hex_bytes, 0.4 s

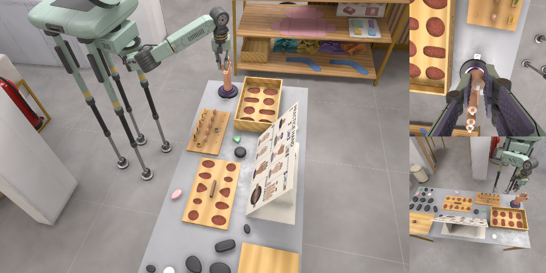R 3 869 1213, 1 100 0, -99 1 12, 16. Base. Camera 1125, -7 75 65, 100 10 0

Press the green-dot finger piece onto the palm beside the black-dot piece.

5C87CB8687FC80E73EFFF800800800
